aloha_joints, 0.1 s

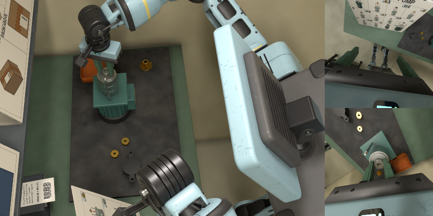R joints -3 128 28 87 -58 83 133, 510 -460 237, 0 0 -100, 87 -49 0, 25. L joints 161 23 -86 78 127 -116 65, 442 121 460, 0 0 -100, 0 -100 0, 110. Torso joints 374. Base. Camera 488 421 1337, -9 -54 -84, -98 22 -4
[2.817, 0.402, -1.506, 1.358, 2.210, -2.017, 1.131, 1.00, -0.055, 2.226, 0.484, 1.511, -1.015, 1.440, 2.318, 0.22, 0.374, 0.000, 0.000, 0.000]

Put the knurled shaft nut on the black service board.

[2.817, 0.402, -1.506, 1.357, 2.209, -2.017, 1.131, 1.00, -0.055, 2.225, 0.486, 1.510, -1.015, 1.442, 2.306, 0.14, 0.374, 0.000, 0.000, 0.000]
